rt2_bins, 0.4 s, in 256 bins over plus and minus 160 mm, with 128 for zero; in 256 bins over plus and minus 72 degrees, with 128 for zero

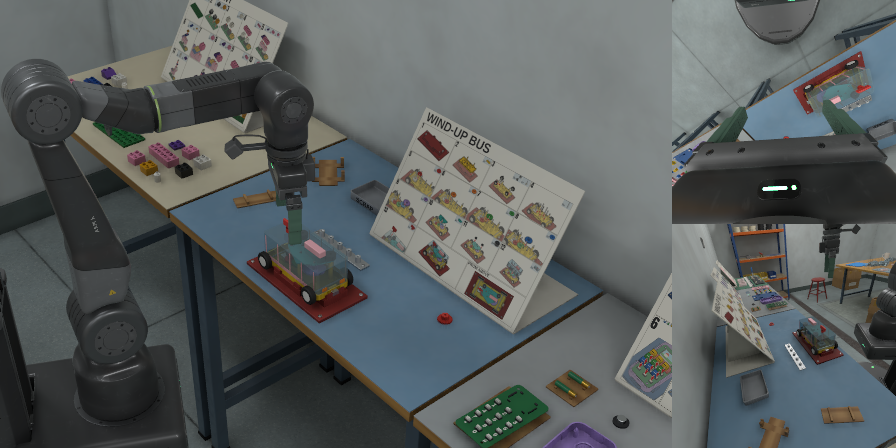R 389 11 1075, 0 0 -100, 0 100 0, 110. Base. Camera 163 -1306 1980, 19 80 -57, 97 -23 0

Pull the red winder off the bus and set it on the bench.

0 128 128 128 128 128 128 0 154 151 128
